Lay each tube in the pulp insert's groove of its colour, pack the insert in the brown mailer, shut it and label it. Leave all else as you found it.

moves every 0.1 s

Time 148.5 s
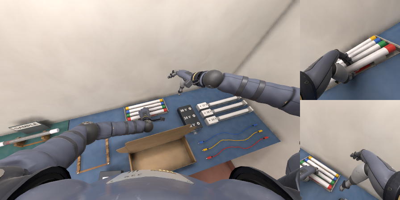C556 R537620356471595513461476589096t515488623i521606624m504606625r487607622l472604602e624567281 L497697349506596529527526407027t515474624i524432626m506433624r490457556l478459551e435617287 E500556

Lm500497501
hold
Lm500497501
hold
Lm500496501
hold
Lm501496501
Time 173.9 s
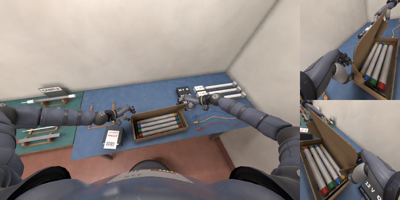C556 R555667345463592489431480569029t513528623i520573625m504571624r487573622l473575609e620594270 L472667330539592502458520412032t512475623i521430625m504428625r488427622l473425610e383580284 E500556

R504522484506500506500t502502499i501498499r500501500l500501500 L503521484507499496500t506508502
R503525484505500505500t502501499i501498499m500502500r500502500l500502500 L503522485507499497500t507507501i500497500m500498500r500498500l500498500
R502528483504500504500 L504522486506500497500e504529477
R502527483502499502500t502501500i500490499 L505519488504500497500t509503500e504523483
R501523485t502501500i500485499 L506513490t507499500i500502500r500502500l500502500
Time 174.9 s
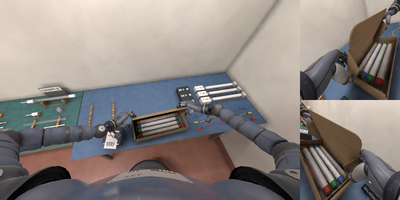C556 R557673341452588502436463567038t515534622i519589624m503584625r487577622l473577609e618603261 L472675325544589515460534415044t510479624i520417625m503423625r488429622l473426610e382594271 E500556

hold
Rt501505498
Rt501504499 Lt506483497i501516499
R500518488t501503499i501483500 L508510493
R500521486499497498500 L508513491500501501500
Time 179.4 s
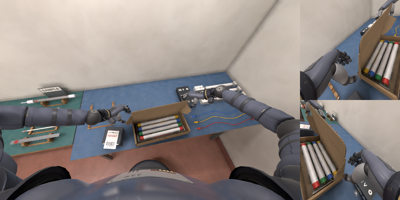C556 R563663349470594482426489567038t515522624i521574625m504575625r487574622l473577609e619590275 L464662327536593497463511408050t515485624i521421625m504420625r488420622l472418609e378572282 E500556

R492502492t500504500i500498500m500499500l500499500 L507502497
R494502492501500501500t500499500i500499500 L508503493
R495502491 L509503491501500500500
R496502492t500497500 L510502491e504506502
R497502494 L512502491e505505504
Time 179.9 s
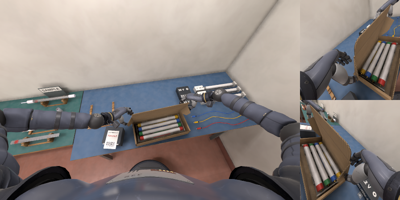C556 R560664345469593483426487566037t514521624i521573625m504573625r487574622l473576609e620590272 L469664324536593498463513408051t514486624i521420625m504420625r488420622l472418609e380576282 E500556

R497502495 L513503493501500500500e506508504
R497501496501500501500 L514502496e507508505
R497501497t502500500 L514501499e508506508
R497501497t502500501 L514500502t502499500e509505509
R497501497t503500501 L512500503t503498500e508504508
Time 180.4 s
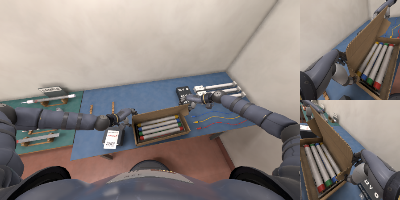C556 R559664343468593484426486566039t513520624i521573625m504573625r487574622l473576609e621591271 L476665323536593499463513408054t513489624i521420625m504420625r488420622l472418609e383579285 E500556

L507500503t504497500e505501505
Lt504496500e502500502
R499500500t503501500 Lt504495500
hold
Lt504494500
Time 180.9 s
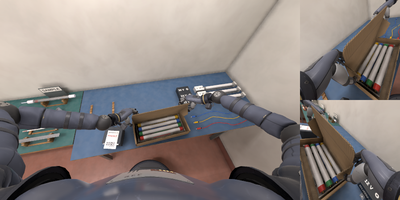C556 R558665343468593484426486566038t514520625i521573625m504573625r487574622l473576609e621591271 L477665323536593499463513408053t515488624i521420625m504420625r488420622l472418609e385579287 E500556

Rt503501499
hold
Lt503495500
Rt503501500
hold
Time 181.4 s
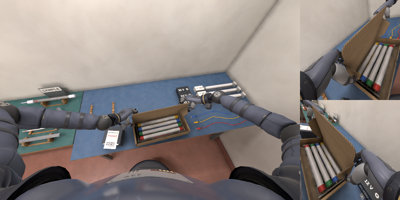C556 R558665343468593484426486566038t515520624i521573625m504573625r487574622l473576609e621591271 L477665323536593499463513408050t516486624i521420625m504420625r488420622l472418609e385579287 E500556

Rt503502500 Lt502496500
hold
R500502497501500501500 L500501498501500499500
R502506492502500503500 L502506493504500498500
R504509486504500504500t502501501 L503511487506499498500t501497500
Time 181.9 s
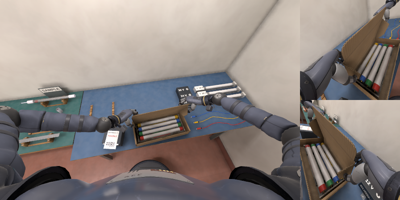C556 R559666341465593486427483566037t516521624i521573625m504573625r487574622l473576609e621592269 L477667321538593502463517409049t516484624i521420625m504420625r488420622l472418609e384582284 E500556

R505512484505500505500 L503514485507499497500t501498500
R505514484505500506500 L503515485507500497500t501499500
R505517486504500505500t500501500 L503518486506500498500t501500500e502522484
R504519487504500505500 L503520488506500498500e504520487
R503520488504500505500 L502521490506500497500t501501500i500502500e505520486
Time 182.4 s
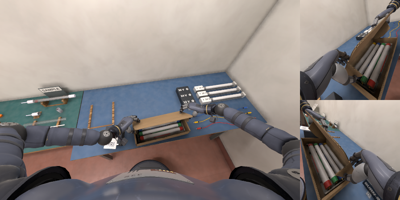C556 R561674334457590494429470564038t516521625i521575625m504573625r487574622l473576609e621597261 L479675315542590513464530412051t515485624i521419625m504420625r488420622l472418609e384593276 E500556

R503518490503500503500i501498500 L501518491504500498500
R502511495501500501500t500501499 L501511495502500499500i500503500
Rt500501499i500497500
hold
Rt500501500 Li499504500
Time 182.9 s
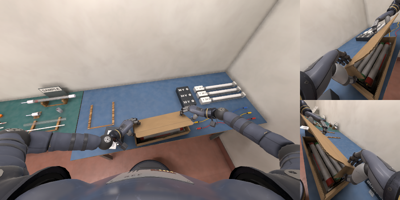C556 R561677333454589496430467563039t515520624i522574625m504573625r487574622l473576609e620601258 L479678313544588516465533413052t515487624i521419625m504420625r488420622l472418609e385598272 E500556

Ri499497500
R500502500500499500500t500498500i499500500m500503500r500503500l500503500 L500501500499501501500t502499500m500499500l500499500
R501502500499495499500t500498500 L499501501499504501500
R503502501499492498500t500494500i500504500m500506500r500506500l500506500 L498501502498507501500i500503500r500499500l500499500
R504502501498491498500t500494500i500504500 L497501502497509501500t502499500
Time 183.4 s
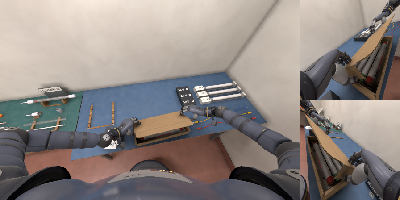C556 R562677333456589492425468558047t515516624i521578626m504578625r487578622l473581610e619601260 L479678313544589511458532415054t515488624i521419625m504419625r488419622l472417609e385596273 E500556

R504502500498492498500t500493500i500505500m500504500r500505500l500504500 L495498503498508501500t502500500i500501500m500498500r500497500l500498500
R503502500499494498500t500497500i500504500 L492489505
R502501500500496498500 L488476507501500499500t500503500i500498500m500496500r500496500l501498500
R500501499499498499500t500501500 L483463510503497498500t499504500i500496500r500497500l500498500e481474494
L485456511505495498500t498506500i500493500m500495500r500495500l500495499
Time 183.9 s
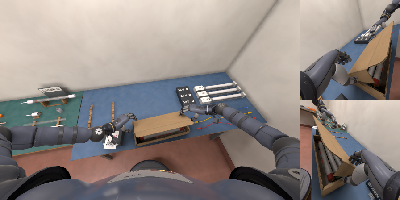C556 R563677332458590487420470552056t515512624i521584625m504581625r487582622l473584610e618600264 L474669316545589511455533417059t516490624i521417625m504416625r488415622l473414609e379588272 E500556

Ri500498500 L496454510506494497500t499506500i500493500m500495500r500495500l500495499
R500502500 L512459506507494496500t499505500i500494500m500495500r500495500l500495499
Ri500497500 L531467501507494496500t500506500i500494500m500494500r500494500l500495499e509506512
L545475496507495496500t500505500i500495500m500494500r500495500l500496498e520518521
Ri500497500 L550480493508496496500t500507500i500494500m500493500r500494500l500495498e527526522
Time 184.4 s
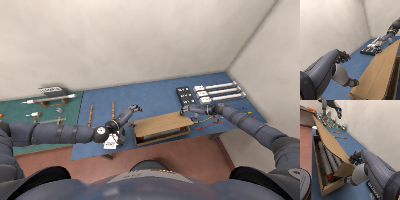C556 R563677333458590487420470552055t515512624i521583625m504581625r487582622l473584610e618600264 L486648318549583528468547418078t515499624i521407625m504406625r487406622l473407608e380586275 E500556

Ri501496500 L548486491508496496500i500495500m500495500r500495500e531531519
L545494487507496496500t500506500i500494500m500494500r500494500l499493497e534535513
R500501499 L542502483507497497500t500506500i500495500m500495500r500494500l499495497e536537506
R500499501500499499500i500496500 L539510480507497497500t500506499i500495499m500494500r500494500l500495498e537538500
R500493508502497499500t500502500i500498500r500494500l500495500 L534518478506498497500i500496499e535536494
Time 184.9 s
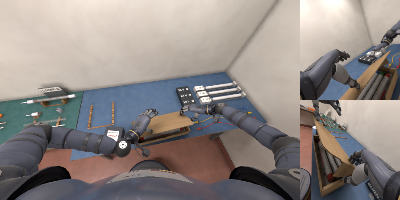C556 R563677333459590487419471551054t515512624i521581625m504581625r487582622l473584610e618600264 L509647311552575541476559423095t514508624i521398625m504397625r487397622l472399604e398604280 E500556

R500480521505492499500t501508500i499496500m500498500 L523529476504499498500e527530488
R493472530507488499500t501509500i499497500m500497500r500498500l500498500 L513537477t502503499i500499500m500499500r500499500e520524485
R477475528508486499500t500501500i500498500m500499500 L506538481t502504499e515518486
R462484520509486499500t500501500i500498500m500499500r501500500l499500500 L503534486t503504499e512514489
R452493511509488499500t499498500m500498500l500499500 L502528490t503505499e510510492
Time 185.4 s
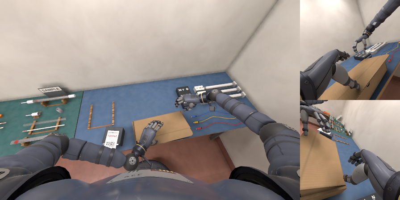C556 R552666345463592491410466528045t515518624i521578625m504579625r488578622l472580610e612599276 L514665301553573543477561425096t515508624i521396625m504396625r487395622l472397603e408616274 E500556

R447499504508489499500i500499500m499500500r500497500l500497500 L501523494e508508494
R446501502508489499500t500506499i500497500m500498500 L501521495t502505498e508507495
R446502502508489499500t500503500i500496500m500495500r500497500l500497500 L501520495e508506495
R446505502507490499500t500505500i500497500m500498500r500498500 L501520496e508506495
R447510500505492500500t500499500m500499500r500498500l500500499 L500518497t502504499e508506496
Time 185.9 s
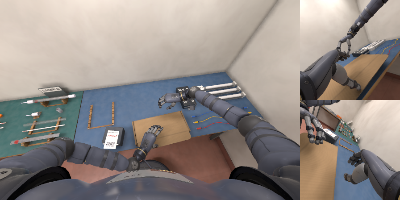C556 R524668347466594496406466505037t515522624i521574625m504575625r488574622l473576610e599603285 L515676299553573543477561424096t517511623i521396625m504396625r487395622l472397603e412620271 E500556

R450517497503495500500t500502500i500498500m500499500r500498500l500498500 L500515498t499503499
R453524495502498500500t500507499i500495500m500497500r500497500l500497500 L500512498t499502499
R454528493t500502500i500497500m500495500 L500512499t501503499
R458527493t500504500i500498500m500498500r500497500l500497500 L500512500t500504499
R464523494t500498501m500499500l500499500 L501511501t498503499
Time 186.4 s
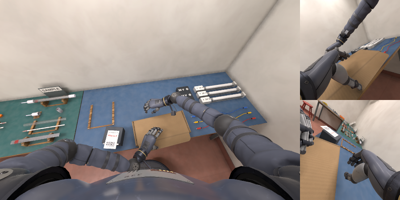C556 R499681345466594497406466501030t515526624i521570625m504571625r488570622l473573609e580610290 L515681298553574542477561424096t521513623i521396625m504396625r487395622l472397603e415622270 E500556

R474522494t500502500i500498500m500499500r500499500l500499500 L501511502t498502499
R488524493t500498500i500499500m500498500 L500515502t497500500
R499523492 L499519503t497498500
R503514494i500501500 L499520505t496495502
R502506497 L498517509t495493502
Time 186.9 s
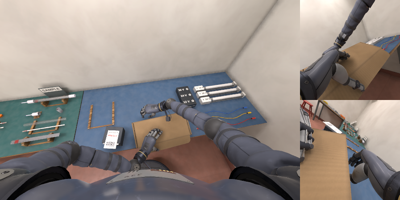C556 R495691341466594498406466501030t515524624i521569625m504570625r488570622l473572609e570614289 L515688298553573542477560424096t528516621i521396625m504396625r488390620l472397603e418624269 E500556

L498513512t490501500i500502501m500501500
L497506515t488505497i500509502m500505500r500512502l500505503e504498507
L497498517t489499500i500510503m500506501r500506502l499500500
L496492517501498501500t489495501i500508502m500505501
L495487518500496503500t489493503i500504501
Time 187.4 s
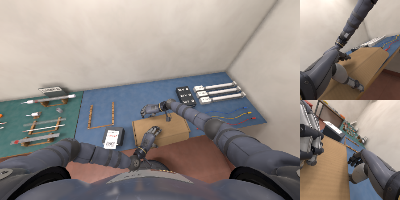C556 R495691341466594498406466501030t514524624i521569625m504570625r488570622l473572609e570615288 L514686303552575542478559422096t526516619i521406628m504401626r488396622l472400605e417622271 E500556

L495484519497494505500t490495502i500506500m500503500r500508500l500503502
L495480521495492507500m500502500
Rt506500501 L495480523494491508500
Rt509500501 L494485525494491509500t492488505e501493513
L494489527494490509500e505494515
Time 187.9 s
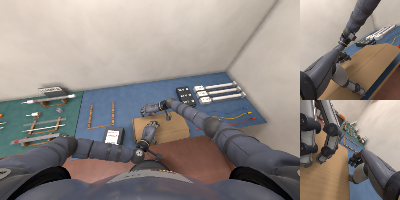C556 R495690342466594498406466500030t506524624i521570625m504570625r488570622l473572609e569614289 L512679310536586536483544412096t526523617i521411627m504404626r488404622l472403606e415620274 E500556

Rt513500501 L494493527494490509500
Rt512500501 L497499517493493508500t494490503i500496501m500498500r500491500l500494497
Rt510499501 L499501508495494506500t496491502
Rt510499500 L500499500496495505500i500505500m500504500r500505499l500504502
Rt509498500 L502496493497495505500i500507499
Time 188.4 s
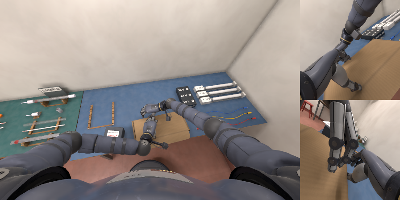C556 R495691341466594498406466501029t515526624i521570625m504570625r488570622l473572609e570614289 L510679314521593529490531405088t519512622i521412628m504405626r488402622l472402606e419619277 E500556

R501501497t509498500 L503492485496495505500t497497500i500503499m500503500
L504489478496494505500t497498500i500499499e511507496
Rt504498500 L505485474495494505500t498502500i500497500m500501500r500496500l500497499e513507495
Rt501498500 L505481474495495505500t499491502i500501500m500503499e513507495
R500500499t500498500 L503479479495495505500t500494502i500506499m500505499r500507500l500505502e513505496
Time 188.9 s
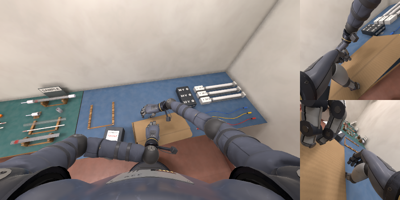C556 R495691341466594497406466501030t521524624i521570625m504570625r488570622l473572609e570614288 L512671303510597522498522403079t515505623i521413627m504408625r488403621l473404607e425622275 E500556

Rt499498500 L501478485495495504500t500491502i500509499m500506500e512504499
Rt498499500 L500480491496496503500t500484504i500510498m500510499
Rt497499500 L500489496498498502500t500482503
Rt496499500 L500497499499499501500t500504499i500492500m500499500l500501500
Rt496500500 Lt500503498
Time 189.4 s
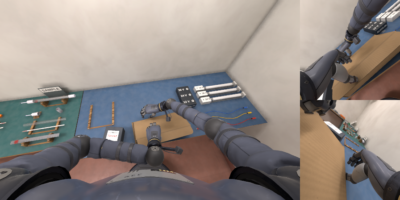C556 R495691341466594497406466501032t517523624i521570625m504570625r488570622l473572609e570614288 L511665299505598517502517402061t515493626i521419626m504416625r488413621l473411609e428624275 E500556

Rt497501500 Lt500509498i500492500
R500499500500500498500t499499500i500502500m500502500r500502500l500502500 L500499501501501499500t500502500i500499500m500499500r500498500l500498500
R502497501500500495500 L501498501504503497500t500505500i500497500m500498500
R504494503500500492500t500496500i500504500m500504500r500505500l500504500 L501497501506506495500t500501499i500494500m500495500r500496500l500496499
R506492503500500489500 L500497502508508494500t500500499i500495500
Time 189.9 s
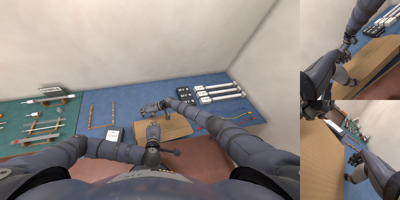C556 R496689341474597497403474501037t515521624i521573625m504573625r488573622l473575609e572613290 L512664300511597523497523403073t515498625i521410626m504410625r488410621l472407608e426623275 E500556

R506491503500499487500t500495500i500505500m500505500r500505500l500505500 L500496502509508493500t500501499i500495500m500495500r500495500l500496499
R506491503500499487500t500496500m500504500 L501497502509508492500
R507492503500499487500t500495500i500505500m500505500r500505500l500505500 L501497501509509492500t500505500i500495500m500495500r500495500l500496498
R508494502500499486500t500496500 L501497500510509492500t500504500e484491503
R509497500500499486500t500495500i500505500m500505500r500505500l500504500 L501497499510509492500t500505500i500495500m500495500r500495500l499494498
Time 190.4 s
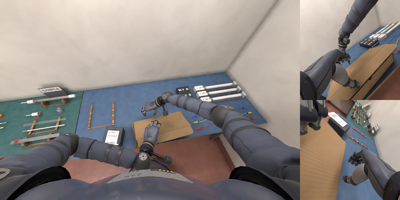C556 R501686343499600497400499500049t515515624i521579625m504579625r487580622l473582609e576604297 L513662301529589536486541410084t515503624i521404626m504404625r488403621l473405607e417620275 E500556

R510499499500499487500 L500498499509509492500r500497500l499495498
R510500498500500487500t500496500i500504500m500504500r500504500l500504500 L500499498509509492500t500504500i500496500m500495500r500496500l499495497
R510499499500500487500t500497500 L500499498509508492500t500503500r500497500
R509501499500499489500i500502500m500502500r500502500 L501500499508508493500t500505499i500496499m500496500r500496500l500497498
R506503498500499493500l500501500 L501504498507507494500t500505499
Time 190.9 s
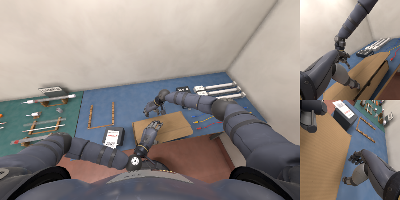C556 R507686342521598497402521499059t515510624i521584625m504584625r487584622l473586609e575598302 L514661300547577543480557420096t515509624i521398625m504398625r488397621l473402605e411617275 E500556

R503506496 L501509497506505495500t500505499m500497500r500497500
R502507496500500499500t500499500 L501517495504503497500l499496498
R501507497 L502522494502502499500t499502499m500499500l499496498e507506497
R500506498 L502525494e509507497
R501506499 L502525495t498501499e510508495
